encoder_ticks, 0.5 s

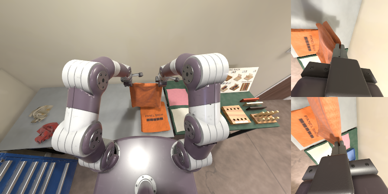R joints -11 20 12 104 -13 21 -68, 530 -116 1228, 42 1 -91, 91 1 42, 5. L joints -11 9 31 91 -13 24 112, 532 114 1231, 43 1 -90, 90 0 43, 5. Torso joints 910. Base. Head 0 54. Camera 16 -3 1776, 58 0 -81, 0 -100 0
1920,2271,2186,3226,1905,2285,1270,5,1920,2154,2404,3085,1903,2317,3324,5,910,0,0,2048,2047,2667

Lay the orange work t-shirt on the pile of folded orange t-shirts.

1918,2271,2186,3224,1901,2286,1274,0,1923,2154,2404,3085,1907,2315,3320,0,910,0,-92,2079,2047,2667
